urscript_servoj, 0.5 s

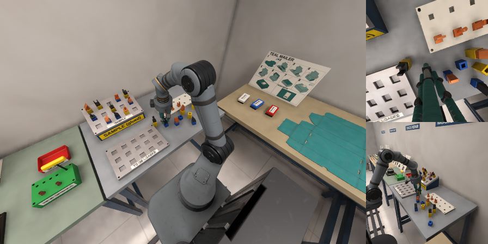R joints 74 -78 22 105 -16 53 -33, 494 -132 50, 15 -2 -99, 41 -91 8, 26. Torso joints 702. Base. Camera 0 119 653, 51 -42 -75, -64 -77 0
servoj([1.2868, -1.3562, 0.3816, 1.8255, -0.2811, 0.9211, -0.5783])
rq_move(204)
set_torso([0.702])
set_base([0.000, 0.000, 0.0000])

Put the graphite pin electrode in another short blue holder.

servoj([1.2918, -1.3616, 0.3940, 1.8371, -0.2732, 0.8922, -0.5680])
rq_move(223)
